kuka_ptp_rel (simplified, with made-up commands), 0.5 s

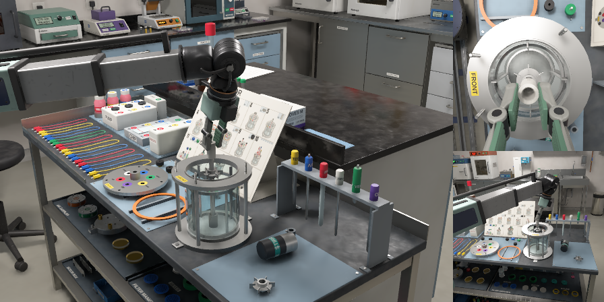R joints 36 96 153 153 16 -107 57, 664 -376 1036, 0 33 -95, 100 0 0, 21. Torso joints 681. Base. Camera -18 -1361 1501, 55 75 -38, 80 -60 -2

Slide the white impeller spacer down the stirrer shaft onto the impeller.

PTP_REL {A1 -0.07, A2 -5.09, A3 -0.9, A4 -0.9, A5 -0.33, A6 4.86, A7 -1.33}
GRIP(0.0)
